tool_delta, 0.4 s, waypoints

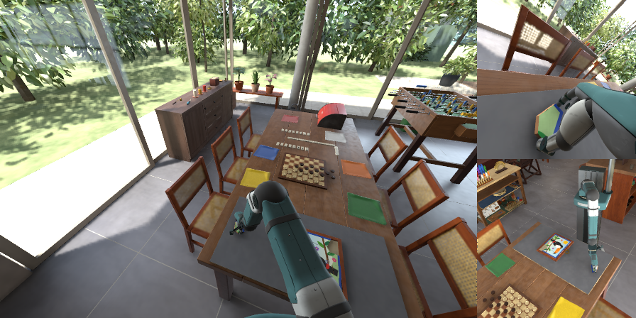R 2 922 568, -3 100 2, -26 -2 96, 49, tips 16 4 124, 16 91 126, 6 44 63. Base. Camera 1715, 0 61 79, 100 0 0

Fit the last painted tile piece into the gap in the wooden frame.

R466481461500483483484t500511500i500490500m500500500 B500500500
